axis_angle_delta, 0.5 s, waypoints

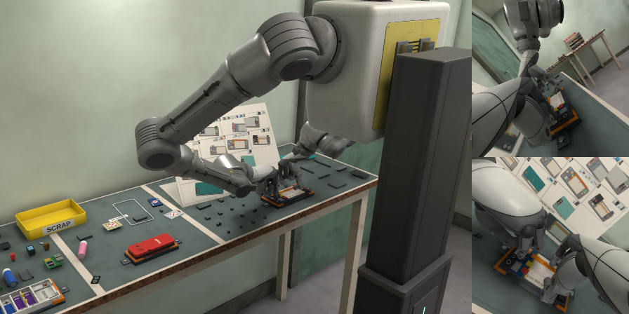R 398 -167 34, -16 0 -99, 99 -4 -16, 14, tips 16 29 122, 18 72 124, 7 47 80, -11 43 71. L 406 -97 27, -2 -44 -90, 3 90 -44, 0, tips 22 -48 87, 21 -49 133, 7 -47 80, -11 -44 71. Base. Camera -518 901 697, 69 -62 -37, -66 -75 2

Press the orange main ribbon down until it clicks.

right position: 0.1 0.0 -0.1; gripper: 1.4; thumb: 0.0 0.0 0.0; index: 0.0 0.0 0.0; middle: 0.0 0.0 0.0; ring: 0.0 0.0 0.0
left position: 0.0 0.1 -0.5; rotation: 1.00 -0.06 -0.04 0.9; thumb: 0.0 0.0 0.1; index: 0.1 1.2 -0.6; middle: 0.0 0.0 0.0; ring: 0.0 0.1 0.0
base: 0.0 0.0 0.0
